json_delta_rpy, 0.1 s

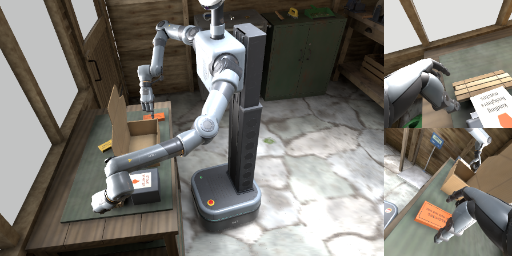R 414 -82 67, 0 4 -100, 24 97 4, 60, tips 17 -6 124, 28 98 125, 6 44 75, -13 40 67. L 650 484 75, -14 -39 -91, -99 8 12, 50, tips 17 -2 123, 28 -92 125, 6 -44 75, -13 -40 67. Base. Camera 453 1160 893, -16 -77 -62, -96 26 -7

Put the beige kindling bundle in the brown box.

{"left": {"position": {"x": -1.1, "y": -4.9, "z": -8.6}, "grip": 0.47, "thumb": {"thumb_x": 0.1, "thumb_y": -1.8, "thumb_z": 0.0}, "index": {"index_x": -0.1, "index_y": 1.5, "index_z": 0.0}}}
